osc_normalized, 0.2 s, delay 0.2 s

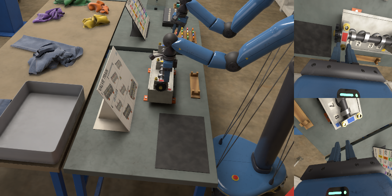R 575 -347 249, 17 -4 -99, 95 -25 17, 19. L 615 93 192, 0 1 -100, -3 -100 -1, 19. Base. Camera 644 1344 1057, 4 -78 -63, -100 -9 4

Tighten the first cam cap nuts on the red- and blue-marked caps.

[0.010, 0.010, -0.009, -0.047, 0.030, 0.319, 0.52, 0.011, 0.001, 0.121, 0.000, 0.001, 0.248, 0.52, 0.000, 0.000, 0.000]
